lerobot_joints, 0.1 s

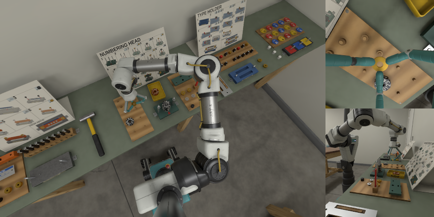R joints 122 21 -110 92 -67 79 48, 519 25 55, 0 0 -100, -96 -30 0, 24, tips 0 -17 166, 17 10 167, -17 9 167. Torso joints 251. Camera 144 -24 868, 33 -13 -93, -35 -94 0
{"j1.pos": 121.9, "j2.pos": 20.5, "j3.pos": -109.7, "j4.pos": 91.9, "j5.pos": -67.4, "j6.pos": 79.4, "j7.pos": 48.2, "grip.pos": 14, "thumb_x.pos": 0.0, "thumb_y.pos": -16.6, "thumb_z.pos": 166.0, "index_x.pos": 16.8, "index_y.pos": 9.7, "index_z.pos": 167.2, "middle_x.pos": -16.5, "middle_y.pos": 9.2, "middle_z.pos": 167.4, "t1.pos": 250.5}

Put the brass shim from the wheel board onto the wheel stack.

{"j1.pos": 124.9, "j2.pos": 22.6, "j3.pos": -108.1, "j4.pos": 92.4, "j5.pos": -65.0, "j6.pos": 82.9, "j7.pos": 47.2, "grip.pos": 5, "thumb_x.pos": 0.0, "thumb_y.pos": -6.5, "thumb_z.pos": 160.8, "index_x.pos": 1.9, "index_y.pos": 0.7, "index_z.pos": 158.3, "middle_x.pos": -1.4, "middle_y.pos": 0.4, "middle_z.pos": 158.5, "t1.pos": 251.2}
